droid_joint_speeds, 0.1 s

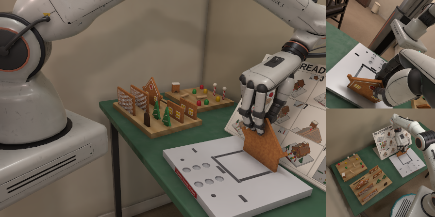R joints 37 53 62 -52 131 125, 481 -367 901, -3 2 -100, -87 49 4, 3, tips 22 54 177, 34 78 178, 9 78 178, -14 60 80, -31 59 72. Torso joints 523. Base. Camera -154 -515 1181, 74 55 -37, 61 -80 3

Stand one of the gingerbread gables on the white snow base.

[0.00, 0.02, 0.03, 0.05, -0.08, 0.05, 1.00, 0.000, 0.000, 0.000, 0.000, 0.000, 0.000, 0.000, 0.000, 0.000, 0.000, 0.000, 0.000, 0.000, 0.000, 0.000, 0.000, 0.000, 0.000, 0.00]
